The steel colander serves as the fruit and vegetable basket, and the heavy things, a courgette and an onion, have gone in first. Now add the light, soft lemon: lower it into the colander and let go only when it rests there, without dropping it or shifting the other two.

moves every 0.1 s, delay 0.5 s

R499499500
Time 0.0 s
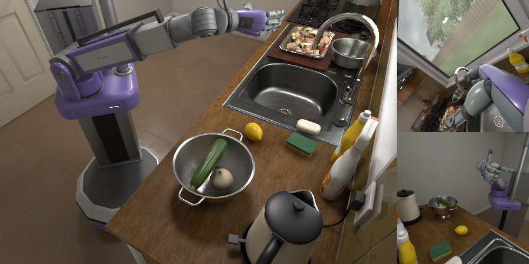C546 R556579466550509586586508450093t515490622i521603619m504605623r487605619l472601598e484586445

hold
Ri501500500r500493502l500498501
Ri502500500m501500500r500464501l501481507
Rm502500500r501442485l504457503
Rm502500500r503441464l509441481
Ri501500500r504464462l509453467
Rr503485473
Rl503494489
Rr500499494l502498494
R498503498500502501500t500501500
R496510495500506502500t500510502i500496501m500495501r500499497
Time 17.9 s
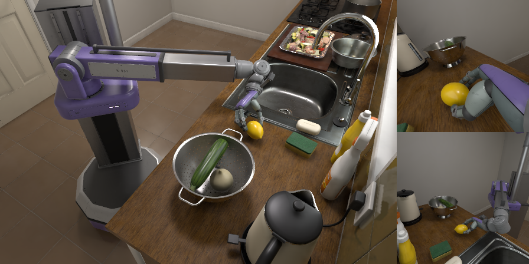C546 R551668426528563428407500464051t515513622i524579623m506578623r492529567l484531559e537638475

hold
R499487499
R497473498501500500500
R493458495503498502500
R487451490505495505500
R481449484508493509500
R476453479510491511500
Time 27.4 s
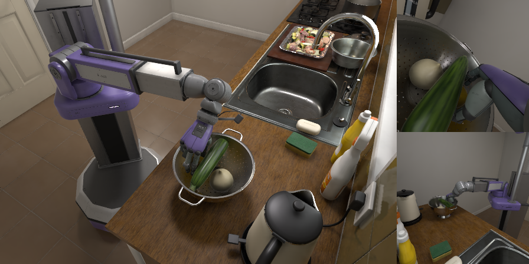C546 R500660377488599494451489413065t515508622i524588623m506587623r491531578l482532568e494616418

R491474504
R491466503
R492458503
R493453503498501498500
R494452503495501495500
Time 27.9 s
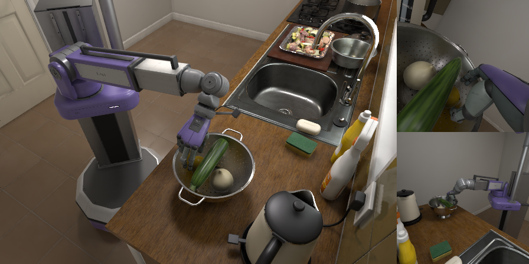C546 R498655378488599494451489413065t515507622i524588622m506587623r492532578l482532570e492612419

R493457505492500491500
R491464506489500488500
R489470509487500486500
R487474510487500485500
R486477511488500486500
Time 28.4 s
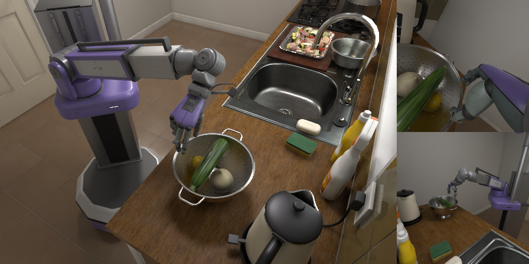C546 R494636379490599493450489414065t515507622i524588622m506587623r492532578l482532570e489597420

R486480511489500488500
R487485511491500490500
R488488510493500492500
R490492507
R495496504498500498500
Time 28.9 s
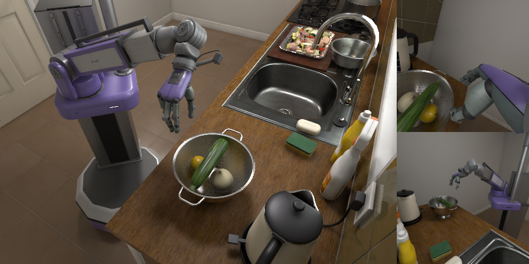C546 R490619382512596474447484417065t515507622i524588622m506587623r492532578l482532570e477586430

hold
R499499500
hold
hold
hold
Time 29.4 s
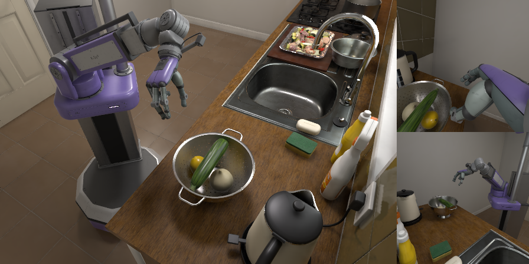C546 R485613387524589463445481419065t515507622i524588622m506587623r492532578l482532570e465585439

hold
hold
hold
hold
hold
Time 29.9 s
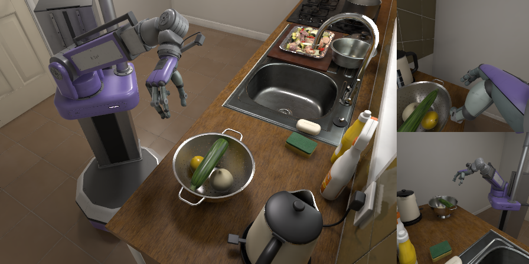C546 R485612387525589462445481419065t515507622i524588622m506587623r492532578l482532570e465585440

hold
hold
hold
hold
hold
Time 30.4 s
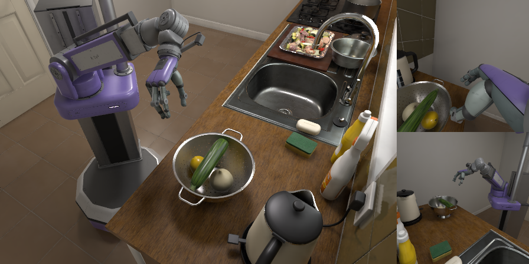C546 R485612387525589462445481419065t515507622i524588622m506587623r492532578l482532570e465585440

done
